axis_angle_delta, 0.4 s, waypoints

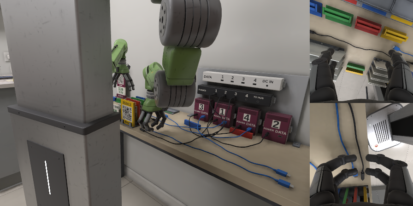R 289 -34 31, 0 1 -100, -94 35 0, 18, tips 18 -17 131, 18 17 130, -18 16 130, -18 -17 130. L 559 342 143, 2 1 -100, 1 -100 -1, 126, tips 18 74 147, 18 -74 147, -18 -74 147, -18 74 147. Base. Camera -404 -408 367, 85 45 -26, 47 -88 2

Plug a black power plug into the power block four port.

right position: -0.2 0.2 -1.2; rotation: 0.59 -0.02 0.80 0.8; gripper: 1.8; thumb: 0.0 -0.1 0.0; index: 0.0 0.0 0.0; middle: 0.0 0.0 0.0; ring: 0.0 0.0 0.0
left position: 0.0 0.0 0.0; rotation: -0.64 -0.76 -0.10 0.1
base: 0.0 0.0 0.0
